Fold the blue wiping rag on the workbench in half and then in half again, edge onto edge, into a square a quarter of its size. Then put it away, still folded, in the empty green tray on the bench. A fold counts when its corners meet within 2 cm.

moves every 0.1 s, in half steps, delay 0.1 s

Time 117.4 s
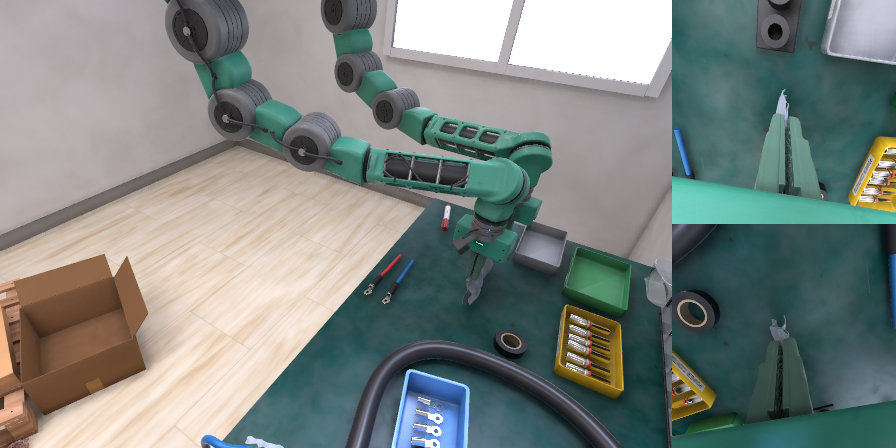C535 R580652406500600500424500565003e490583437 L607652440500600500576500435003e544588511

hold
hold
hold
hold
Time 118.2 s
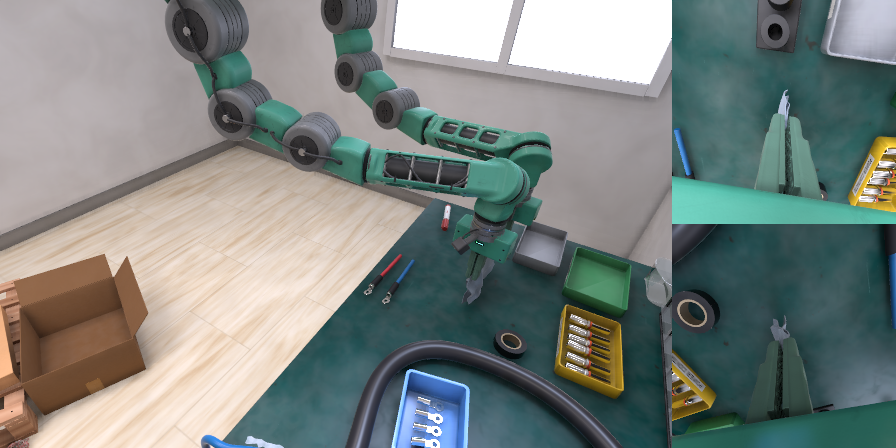C535 R580652406500600500424500565003e490583437 L607652440500600500576500435003e544588511

hold
hold
hold
hold
R504500498495496494500 L498500502495496494500
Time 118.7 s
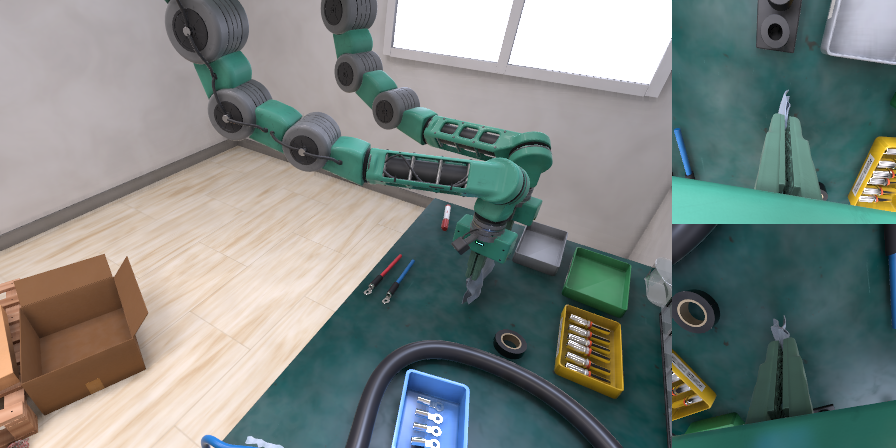C535 R580652406500600500424500565003e490583437 L607652440500600500576500435003e544588511

R506500497491492489500 L496500504491492489500
R506500497488490485500 L491500507488488485500
R502504498488490483500 L490502505488488483500
R502508498485490477500 L489508505485490477500
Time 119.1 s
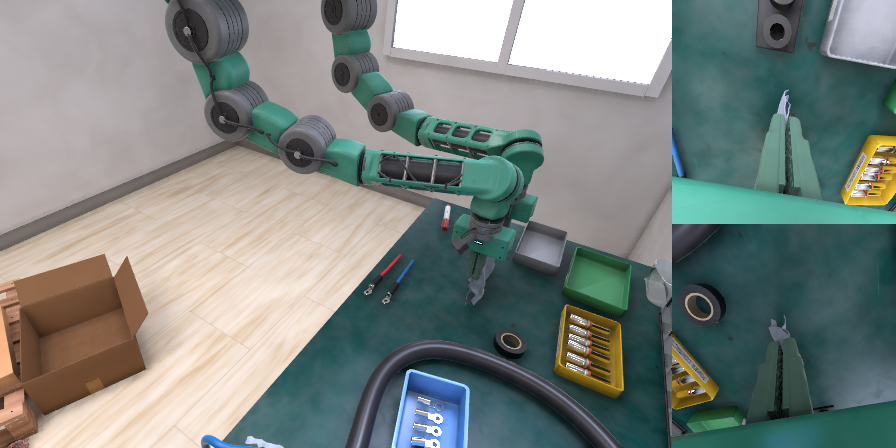C535 R580652406507600495421509561003e485587439 L606652441507600494579491440003e538594516

R492516505481490472500 L481516512483490472500
R474526517479494470500e406552538 L466528524481494470500
R461532526478498468500e388550542 L457534529478498468500
R453538531478500468500 L451536532478500468500
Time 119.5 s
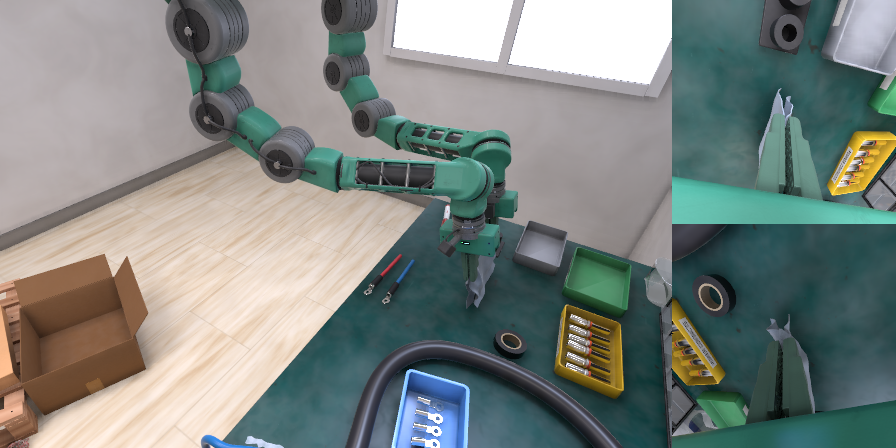C535 R578655408526595483422531554003e468597446 L602655443526595483578469446003e524603531

R447542534478500468500 L447540534478500468500
R446546536478500468500 L446544536478500468500
R447546534478500468500 L450546536478500468500
R457542527478500466500 L459542529478500466500
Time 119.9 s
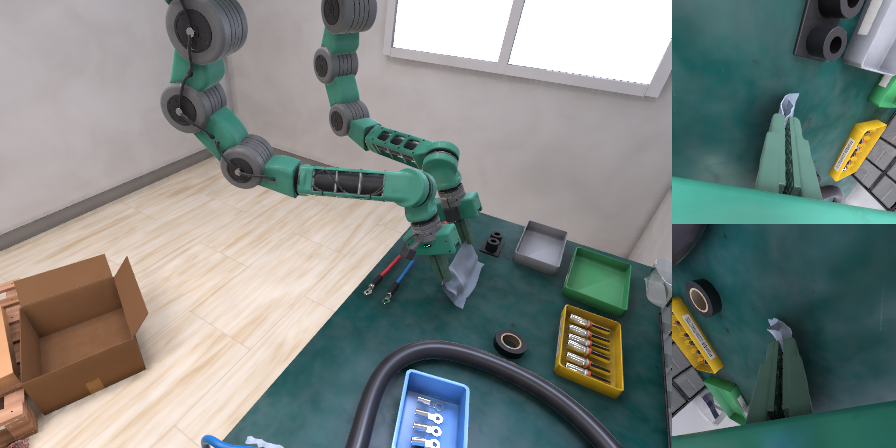C535 R566665415548582468432557546003e444604453 L590665451548582468568443454003e509609551

R466536522481500470500 L468536522480500468500
R476530517488500479500 L475530515488500479500
R483522512 L483522510
R492510505 L492510505498500498500
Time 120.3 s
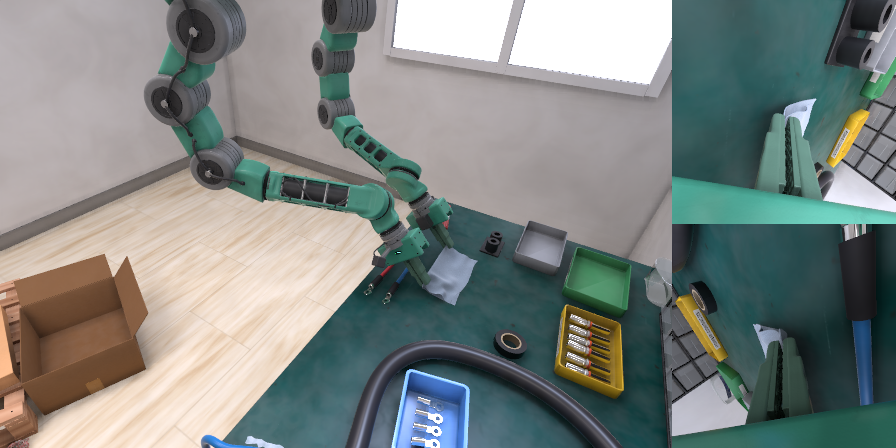C535 R561670419558571461442570541003e432606455 L585670455559571462558430459003e504609562

R498504500
hold
hold
hold
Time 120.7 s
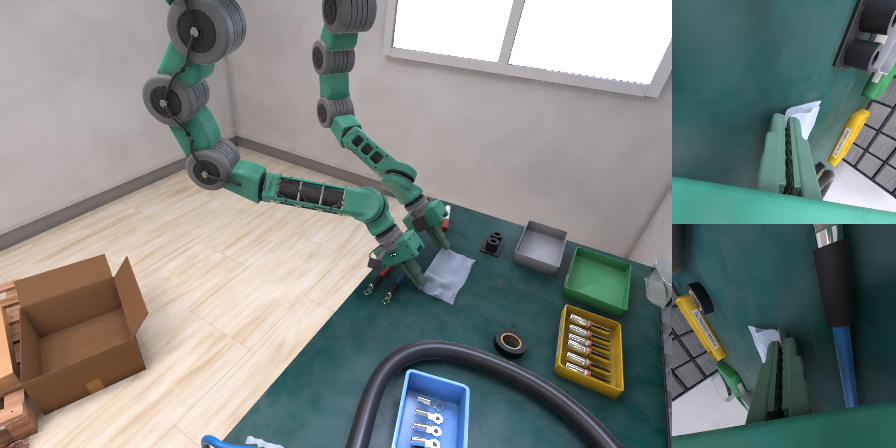C535 R560671419559571461442571541003e431606455 L584671455559571461558429460003e503609562

R500500500500500500510
hold
hold
hold
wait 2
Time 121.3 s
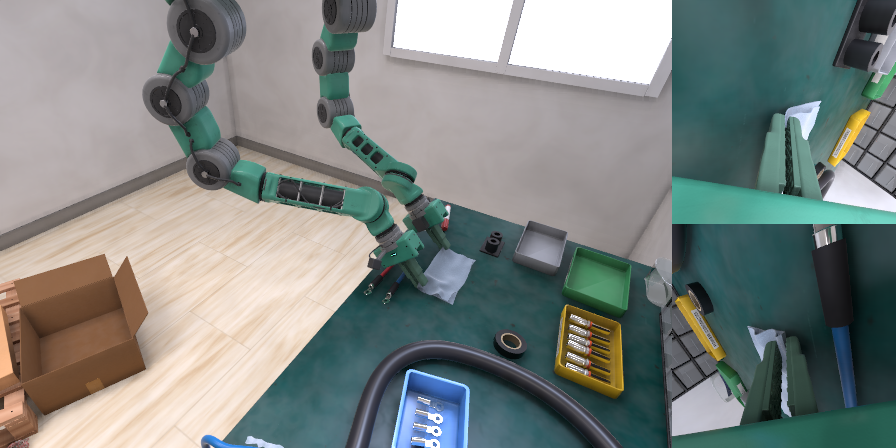C535 R560671419559571461442571541013e431606455 L584671455559571461558429460003e503609562

R498496500500500500510
R496488502
R487484505500500500508
R475486511
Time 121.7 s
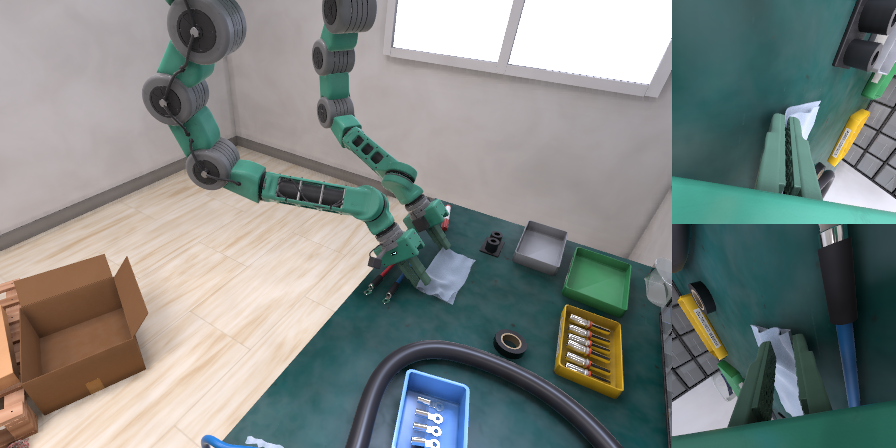C535 R560670419559571461442571541024e430605455 L584671455559571461558429460003e503609562

R467478508
R460468500
R454450485502500504500
R446436470505500510500
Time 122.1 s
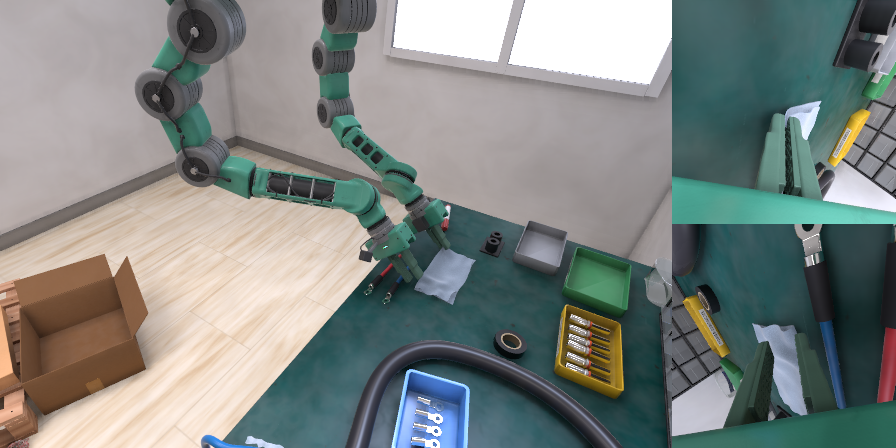C535 R553664420559571461442571541025e422603456 L584671455559571461558429460003e503609562

R440430452507500513500
R435436439510498515500
R432448427510498517500
R433458421510500517500e510502533 Le500498500
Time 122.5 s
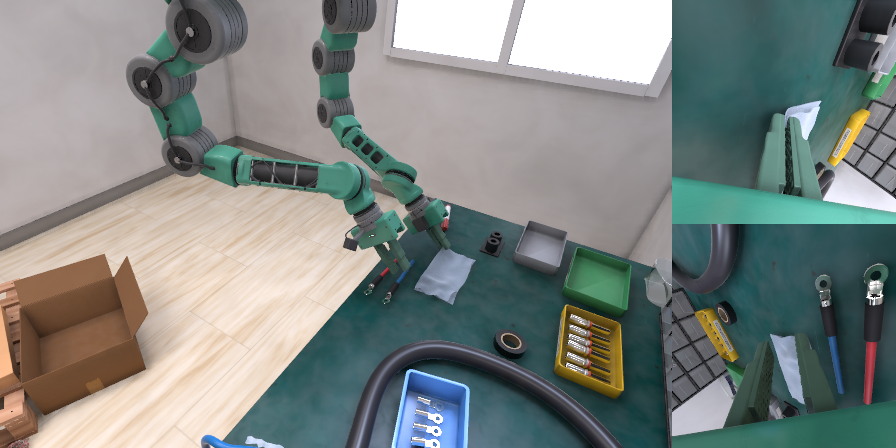C535 R541652411553578466436563544025e417598462 L584671455559571461558429460003e503609562

R433466417510500517500e523510528
R432470413510500517500e536510520
R432476409510500517500
R433480407510500517500
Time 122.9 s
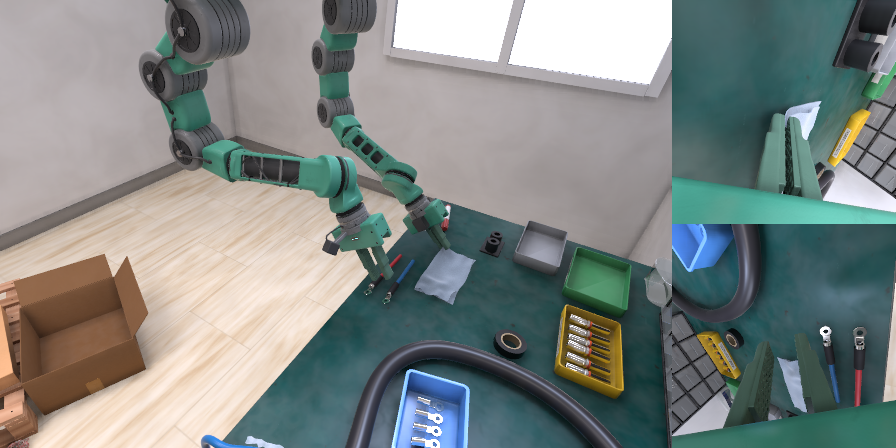C535 R525644392543586472428551548025e423599467 L584671455559571461558429460003e503608562

R439484416508500515500
R453488435505500511500
R467494457505500508500
hold
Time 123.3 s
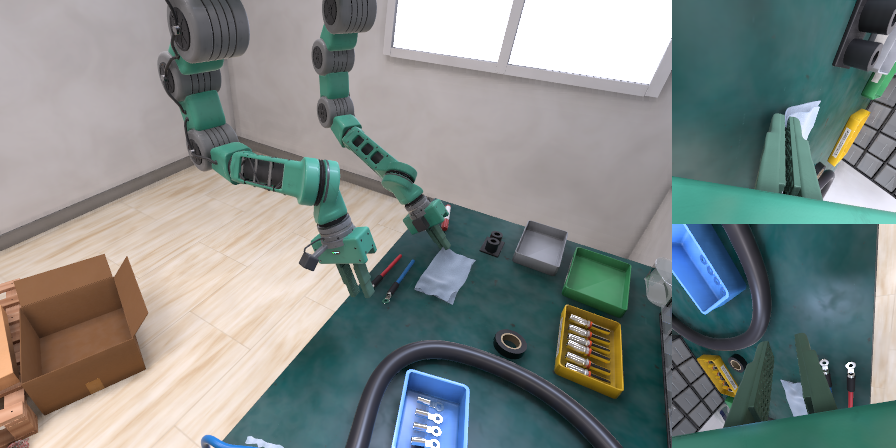C535 R516642380537590476425544549025e431600464 L584671455559571461558429460003e503608562

R495500492
hold
hold
hold
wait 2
